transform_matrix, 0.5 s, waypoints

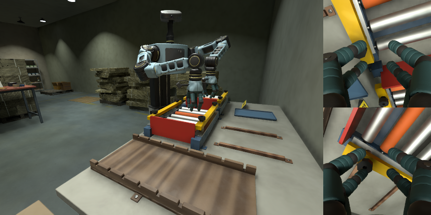R 556 -255 171, -2 0 -100, -85 53 2, 31, tips 19 -24 131, 19 24 131, -19 23 131, -19 -23 131. L 430 31 170, -1 0 -100, -99 -13 1, 31, tips 19 24 131, 19 -23 131, -19 -24 131, -19 24 131. Base. Camera 1033 -791 379, -78 55 -28, 58 81 -3
right matrix: -0.528 -0.849 -0.017 0.556 -0.849 0.528 0.003 -0.255 0.006 0.016 -1.000 0.171; gripper: 0.031; thumb: 0.019 -0.024 0.131; index: 0.019 0.024 0.131; middle: -0.019 0.023 0.131; ring: -0.019 -0.023 0.131
left matrix: 0.125 -0.992 -0.007 0.430 -0.992 -0.125 -0.004 0.031 0.003 0.007 -1.000 0.170; gripper: 0.031; thumb: 0.019 0.024 0.131; index: 0.019 -0.023 0.131; middle: -0.019 -0.024 0.131; ring: -0.019 0.024 0.131
base: 0.000 0.000 0.000

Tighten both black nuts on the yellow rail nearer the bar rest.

right matrix: -0.387 -0.922 0.000 0.595 -0.922 0.387 -0.001 -0.238 0.001 -0.001 -1.000 0.153; gripper: 0.032; thumb: 0.019 -0.023 0.131; index: 0.019 0.023 0.131; middle: -0.019 0.024 0.131
left matrix: 0.271 -0.963 0.002 0.468 -0.962 -0.271 -0.004 0.050 0.004 -0.001 -1.000 0.152
base: -0.001 0.000 0.001
